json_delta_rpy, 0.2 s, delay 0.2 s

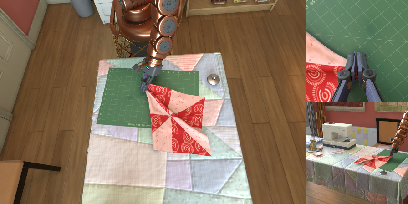R 496 31 50, 41 -39 -83, -70 -71 -1, 2. Camera 890 116 759, -41 -6 -91, 2 100 -7

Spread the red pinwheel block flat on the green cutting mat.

{"arm": {"position": {"x": -4.2, "y": -5.1, "z": -6.6}, "rotation": {"roll": 0.4, "pitch": 0.8, "yaw": -0.3}, "grip": 0.05}}
